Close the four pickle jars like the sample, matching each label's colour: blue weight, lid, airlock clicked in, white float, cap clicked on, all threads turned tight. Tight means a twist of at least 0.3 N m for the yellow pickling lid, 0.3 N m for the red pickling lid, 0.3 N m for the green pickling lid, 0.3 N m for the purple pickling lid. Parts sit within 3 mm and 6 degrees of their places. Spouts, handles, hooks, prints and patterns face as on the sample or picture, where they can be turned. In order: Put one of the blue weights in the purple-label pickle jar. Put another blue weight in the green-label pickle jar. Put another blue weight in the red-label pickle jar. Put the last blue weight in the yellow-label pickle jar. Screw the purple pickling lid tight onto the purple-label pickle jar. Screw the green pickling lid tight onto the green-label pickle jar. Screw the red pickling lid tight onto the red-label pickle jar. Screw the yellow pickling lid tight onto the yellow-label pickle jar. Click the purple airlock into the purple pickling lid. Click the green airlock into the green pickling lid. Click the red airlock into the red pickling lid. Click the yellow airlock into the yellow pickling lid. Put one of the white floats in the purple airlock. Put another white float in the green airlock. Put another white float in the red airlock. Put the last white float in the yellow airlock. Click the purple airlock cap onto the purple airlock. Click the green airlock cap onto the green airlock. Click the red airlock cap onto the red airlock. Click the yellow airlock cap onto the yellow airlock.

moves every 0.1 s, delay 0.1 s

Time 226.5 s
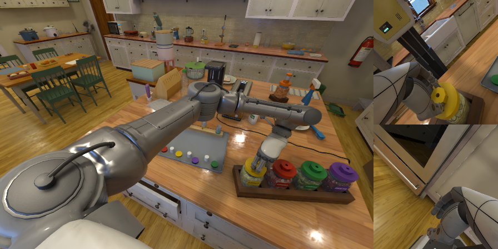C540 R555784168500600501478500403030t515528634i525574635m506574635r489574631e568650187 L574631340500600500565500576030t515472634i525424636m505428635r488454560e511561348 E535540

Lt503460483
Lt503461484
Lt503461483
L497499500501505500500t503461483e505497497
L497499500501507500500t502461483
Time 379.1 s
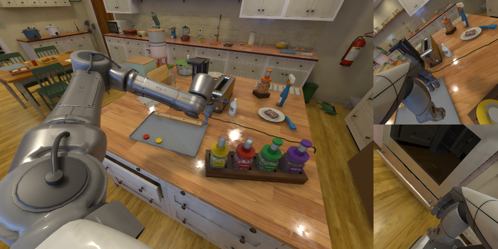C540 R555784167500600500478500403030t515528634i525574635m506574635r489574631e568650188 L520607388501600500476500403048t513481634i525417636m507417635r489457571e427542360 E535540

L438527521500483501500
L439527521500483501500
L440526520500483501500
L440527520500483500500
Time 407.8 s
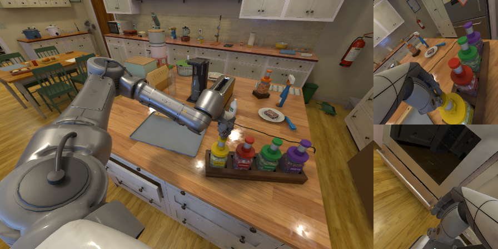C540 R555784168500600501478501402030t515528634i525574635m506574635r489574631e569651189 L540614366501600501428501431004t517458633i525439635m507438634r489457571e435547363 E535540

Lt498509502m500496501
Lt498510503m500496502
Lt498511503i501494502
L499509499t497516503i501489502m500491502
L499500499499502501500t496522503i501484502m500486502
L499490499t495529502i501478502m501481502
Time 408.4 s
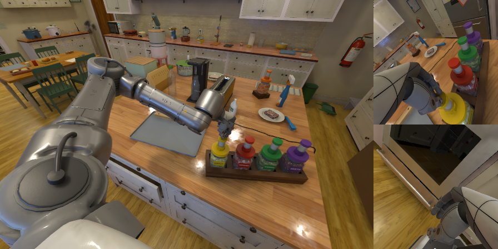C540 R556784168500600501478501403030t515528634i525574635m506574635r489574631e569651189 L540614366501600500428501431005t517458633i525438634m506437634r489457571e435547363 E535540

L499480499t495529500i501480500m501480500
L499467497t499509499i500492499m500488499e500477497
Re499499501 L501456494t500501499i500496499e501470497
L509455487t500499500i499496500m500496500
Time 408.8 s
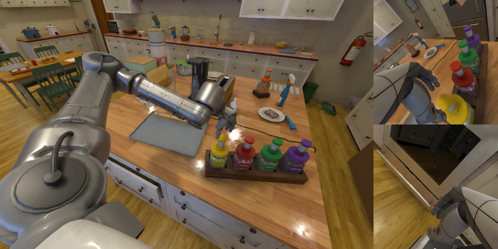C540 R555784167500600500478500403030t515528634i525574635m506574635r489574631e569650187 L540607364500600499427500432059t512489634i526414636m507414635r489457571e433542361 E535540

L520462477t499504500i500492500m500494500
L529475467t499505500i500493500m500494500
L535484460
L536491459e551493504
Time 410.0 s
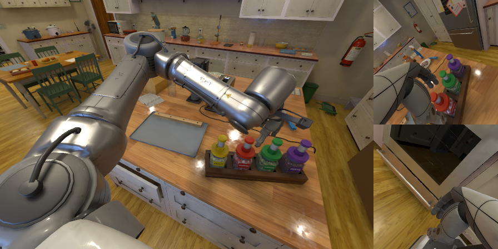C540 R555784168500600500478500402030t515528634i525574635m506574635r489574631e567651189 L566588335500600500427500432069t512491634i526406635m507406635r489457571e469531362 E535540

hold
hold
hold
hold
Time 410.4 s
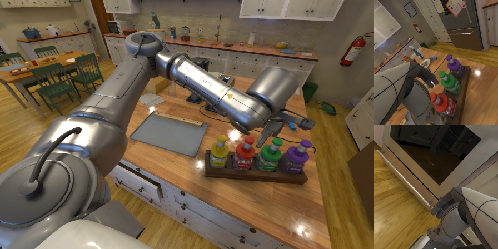C540 R555784168500600500478500403030t515528634i525574635m506574635r489574631e567651189 L566588335500600500427500432069t512491634i526406635m507406635r489457571e469531362 E535540

hold
L498499500
hold
hold
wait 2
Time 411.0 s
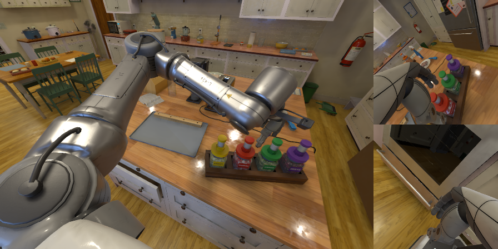C540 R555784168500600500478500403030t515528634i525574635m506574635r489574631e567651189 L566588335500600500427500432069t512491634i526406635m507406635r489457571e469531362 E535540

hold
hold
hold
hold
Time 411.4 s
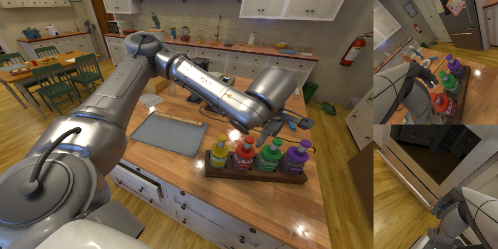C540 R555784168500600500478500403030t515528634i525574635m506574635r489574631e567651189 L566588335500600500427500432069t512491634i526406635m507406635r489457571e469531362 E535540

hold
hold
hold
hold
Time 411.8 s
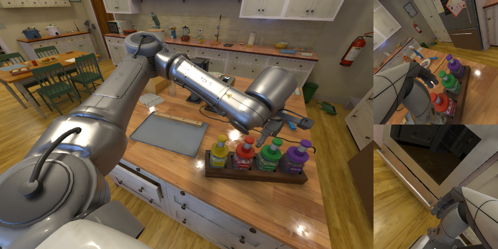C540 R555784168500600500478500403030t515528634i525574635m506574635r489574631e567651189 L566588335500600500427500432069t512491634i526406635m507406635r489457571e469531362 E535540

done
